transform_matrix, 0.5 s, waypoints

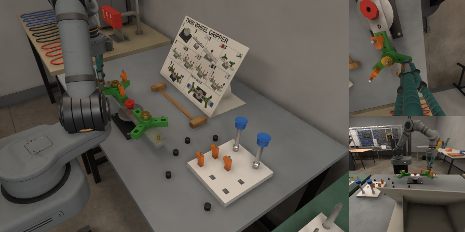R 361 387 971, 0 1 -100, -87 -49 0, 15. Base. Camera 108 -519 1523, 43 65 -63, 83 -56 0
matrix: 0.490 -0.872 0.001 0.361 -0.872 -0.490 0.009 0.387 -0.007 -0.005 -1.000 0.971; gripper: 0.015
base: 0.000 0.000 0.000

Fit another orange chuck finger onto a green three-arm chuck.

gripper: 0.026
